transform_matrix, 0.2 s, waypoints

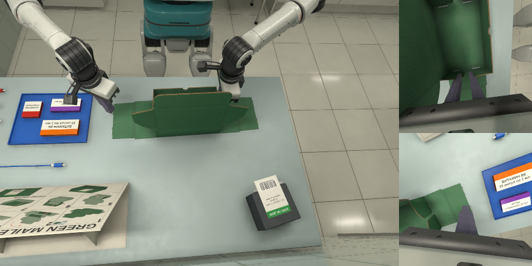R 512 -248 77, -3 5 -100, -47 -88 -3, 0. L 507 130 78, 0 0 -100, -100 -3 0, 23. Base. Camera 923 -36 781, -40 11 -91, 7 99 9
right matrix: 0.881 -0.472 -0.029 0.512 -0.470 -0.881 0.053 -0.248 -0.051 -0.033 -0.998 0.077; gripper: 0.000
left matrix: 0.032 -0.999 0.002 0.507 -0.999 -0.032 -0.004 0.130 0.004 -0.002 -1.000 0.078; gripper: 0.023
base: 0.000 0.000 0.000

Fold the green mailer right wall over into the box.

right matrix: 0.931 -0.365 -0.011 0.517 -0.365 -0.931 0.012 -0.270 -0.015 -0.007 -1.000 0.046
left matrix: 0.033 -0.999 -0.008 0.509 -0.999 -0.033 -0.002 0.132 0.002 0.008 -1.000 0.067; gripper: 0.025
